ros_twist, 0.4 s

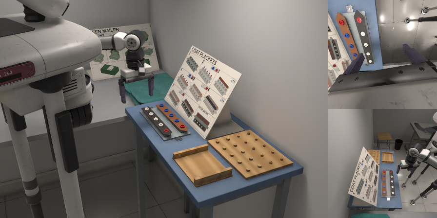R 551 45 160, 0 -1 -100, -97 23 0, 110. Camera -254 -898 741, 63 63 -46, 70 -71 -1

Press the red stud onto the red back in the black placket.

finished: true
